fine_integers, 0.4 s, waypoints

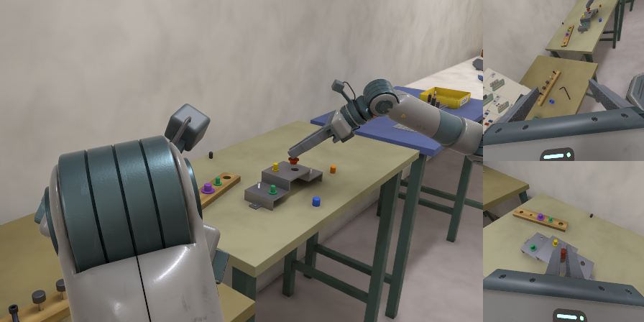R 722 -241 111, 70 31 -64, 40 -91 0, 12. L 460 463 261, 63 -47 -62, -75 -57 -33, 128. Base. Camera 103 716 544, 59 -71 -38, -76 -65 2
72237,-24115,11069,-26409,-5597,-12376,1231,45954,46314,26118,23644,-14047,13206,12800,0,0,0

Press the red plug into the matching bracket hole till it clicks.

71820,-24287,9874,-26371,-5629,-12298,48,45947,46414,26075,23656,-14055,13207,12800,21,-37,0
